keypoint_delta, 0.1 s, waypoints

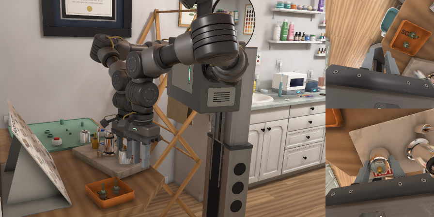R -132 479 1180, 0 100 0, -71 0 70, 47. L -52 389 897, 0 100 0, -71 0 71, 28. Base. Camera 550, 1 24 97, 100 -3 0

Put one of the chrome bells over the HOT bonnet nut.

R500500499513500489486500515 L499500501498500502504499495 B500500500
